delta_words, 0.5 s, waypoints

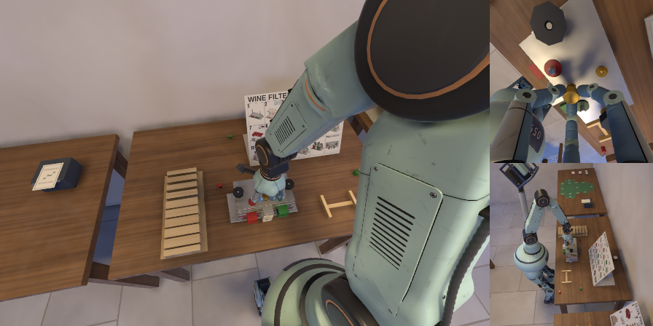R 70 615 283, 0 100 0, 79 0 61, 19, tips 0 -18 145, 14 10 146, -15 9 145. Base. Head -10 56. Camera 754, 0 83 56, 100 0 0

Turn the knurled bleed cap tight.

R left 1 near 1 cw 68 close 15t500505498i492495496m507495496
